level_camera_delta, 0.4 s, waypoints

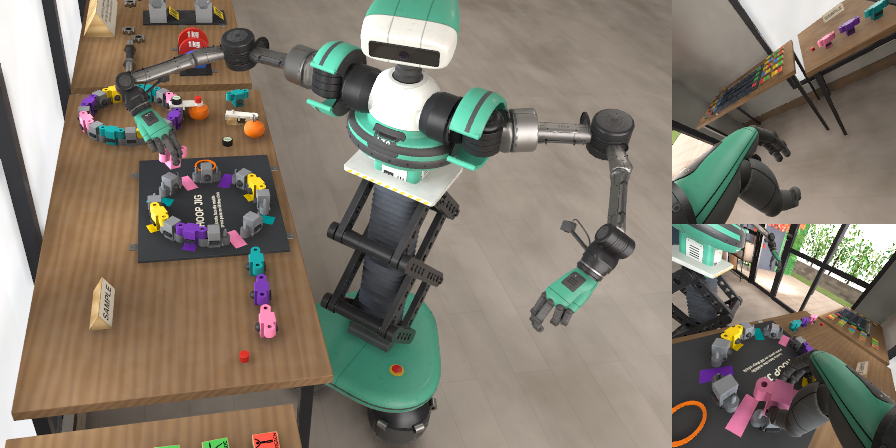R -374 1059 1628, 27 96 8, 59 -11 -80, 31, tips 17 23 124, 24 69 125, 6 70 125, -10 43 56, -22 41 51. L 547 1051 1051, -2 100 0, 84 2 55, 44, tips 16 -17 124, 24 -76 125, 7 -77 125, -10 -40 66, -21 -39 60. Base. Camera 1187, 5 62 79, 100 -8 0

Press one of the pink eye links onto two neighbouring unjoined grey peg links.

R527543530500511489485t500523494i499489497m500487495r500500500l500500500 L500500500500500500499t500500500i501500500r500500500l500500500 B500500500
